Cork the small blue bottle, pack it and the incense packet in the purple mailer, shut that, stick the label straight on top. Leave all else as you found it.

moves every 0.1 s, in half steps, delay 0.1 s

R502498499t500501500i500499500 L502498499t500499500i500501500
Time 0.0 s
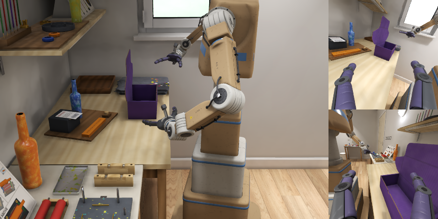C524 R505647746467507406406495533126t500426646i500574647e567594781 L494667611469513594590473534126t500575646i500426647e553615528

R499494493500506500500t500512500i500488500 L497494492500498500500t500488500i500512500
R495490484498516501500 L488490482500496503500
R492486473496524501500t500511499i500489499 L476480463501492507500t500489500i500511500
R488484466496530501500t500507499i500490499 L462472446500488510500t500493500i500511500
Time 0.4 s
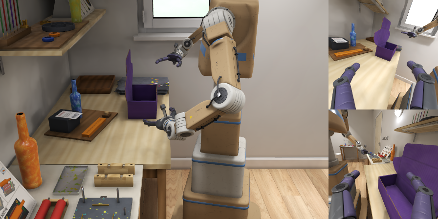C524 R504646744460506409409495540110t500437646i500563647e571594782 L492666608467512593590474536111t500564646i500437647e554614527

R484480464497536502500t500506500i500489500 L452464433499484511500t500494500i500511500
R484478464497538502500t500506500i500488500 L446462426498482514500t500495500i500511500
R483478465496538501500t500506500i500488500 L444462427500482513500t500494500i500511500
R481480464494538502500t500507500i500488500 L443462425500482513500t500493500i500511500
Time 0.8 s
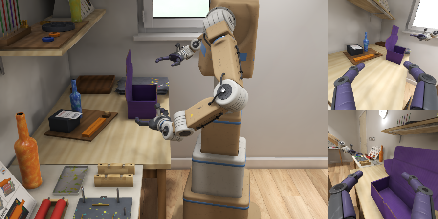C524 R500643737439504421421496561090t500444646i500550647e586596782 L481659594455510589587482546091t500556646i500449647e555610524

R481480464494538502500t500507500i500488500 L444460427501480514500t500493500i500511500
R483480462494540502500t500508500i500488500 L443460425500480516500t500492500i500511500
R486480463495538504500t500508500i500488500 L447462427498482514500t500492500i500512500
R484480461495538504500t500508500i500488500 L443460425500482513500t500492500i500512500
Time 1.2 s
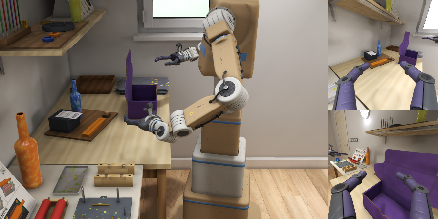C524 R495639729418500443443498582064t500454646i500535647e596600778 L467650577442505581581492558067t500546646i500463647e555608522

R485480466496534501500t500508500i500488500 L444462427500480513500t500492500i500511500
R488484472496528501500t500511500i500495500 L447462430500482513500t500492500i500506500
R493490482497518500500t500512500i500495500 L458468444499486511500t500489500i500504500
R498494491498510501500t500512500i500496500 L470476462499490508500t500488500
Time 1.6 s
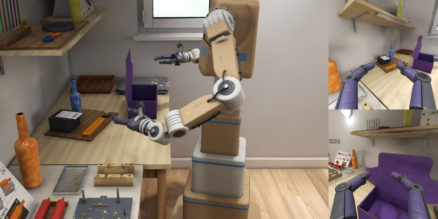C524 R491636724408498460460500592045t500464646i500526647e599606773 L456643563433500575575498567049t500538646i500472647e553608521

Rt500508500i500499500 L485486481501492504500t500491498i500515496
Rt500509498i500484496 Lt500495500i500501500
Rt500505500i500499500 Li500498500
Rt500509498i500486496
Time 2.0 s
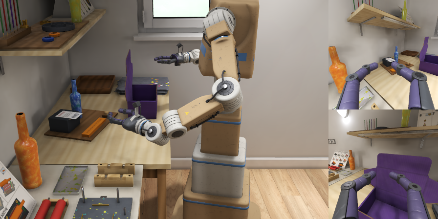C524 R491636723407498463463500593025t500476645i500518645e599608772 L453641559430498572572500570032t500527646i500479646e552608522

Rt500500501i500506502 L503498500
hold
Ri500508502
R503496500
